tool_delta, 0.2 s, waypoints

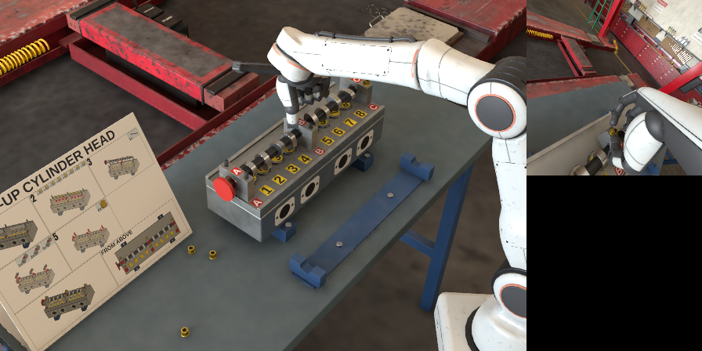R 65 993 1250, 0 100 0, 19 0 98, 6, tips 17 46 155, 33 83 157, 9 63 100, -14 60 89, -31 58 80. Base. Camera 1178, 0 68 73, 100 0 0

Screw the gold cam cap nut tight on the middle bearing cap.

R500500500500500500494t494507499i505494499m500500500r500500500l500500500 B500500500
